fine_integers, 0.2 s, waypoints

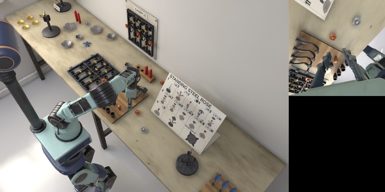R 416 -57 118, -7 7 -99, -68 -74 -1, 48. Base. Camera -169 -832 1468, 41 45 -80, 73 -68 0
41566,-5718,11829,-28834,11193,1399,4840,0,0,0

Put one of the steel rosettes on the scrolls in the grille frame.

40876,-12029,10431,-29216,10787,987,4841,-19,45,0
